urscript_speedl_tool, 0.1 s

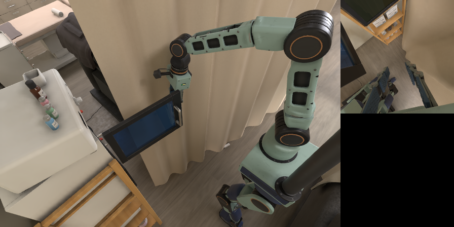R -46 684 565, -17 98 -8, -39 0 92, 51. Camera 1835, -7 80 60, 100 9 0

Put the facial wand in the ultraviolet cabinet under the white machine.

speedl(in_tool([-0.022, 0.002, 0.116, 0.00, 0.00, 0.00]), a=5)
rq_move(161)
